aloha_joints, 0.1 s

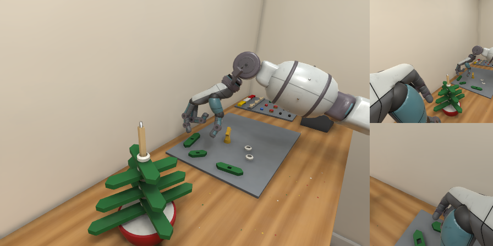R joints 93 39 -45 75 77 -73 12, 901 -220 87, -20 33 -92, 94 34 -8, 42, tips 21 15 149, 21 101 150, 9 54 92. L joints 107 91 -56 126 110 -49 21, 585 302 323, 6 -48 -87, -91 32 -25, 19, tips 22 -30 153, 23 -85 154, 9 -55 93. Torso joints 361. Base. Camera 463 260 426, 66 -61 -43, -67 -74 2
[1.873, 1.584, -0.978, 2.200, 1.912, -0.854, 0.368, 0.16, 0.022, -0.030, 0.153, 0.023, -0.085, 0.154, 0.009, -0.055, 0.093, 1.628, 0.673, -0.781, 1.316, 1.348, -1.273, 0.202, 0.36, 0.021, 0.015, 0.149, 0.021, 0.101, 0.150, 0.009, 0.054, 0.092, 0.361, 0.000, 0.000, 0.000]

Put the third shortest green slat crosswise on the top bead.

[1.873, 1.584, -0.978, 2.200, 1.912, -0.854, 0.368, 0.16, 0.022, -0.030, 0.153, 0.023, -0.085, 0.154, 0.009, -0.055, 0.093, 1.628, 0.668, -0.765, 1.199, 1.366, -1.263, 0.085, 0.35, 0.021, 0.015, 0.149, 0.022, 0.102, 0.150, 0.009, 0.054, 0.092, 0.361, 0.000, 0.000, 0.000]
